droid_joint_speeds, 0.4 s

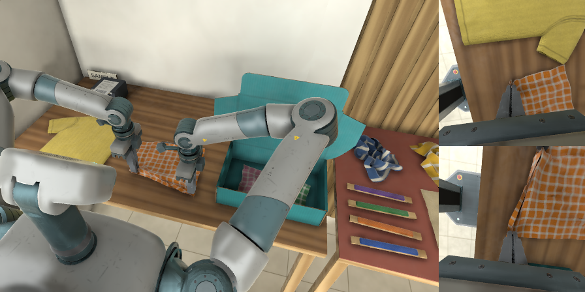R joints 115 25 -111 127 -78 69 5, 450 -77 27, 1 0 -100, 100 0 1, 2. L joints 113 37 -112 125 101 -73 -7, 487 152 26, 1 -1 -100, 100 0 1, 2. Torso joints 530. Base. Camera -126 -287 840, 70 15 -70, 24 -97 3

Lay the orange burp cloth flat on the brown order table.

[-0.02, 0.00, -0.01, -0.01, 0.00, 0.00, -0.01, 1.00, -0.02, 0.00, 0.00, -0.01, 0.00, 0.00, -0.02, 1.00, 0.000, 0.000, 0.000, 0.000]
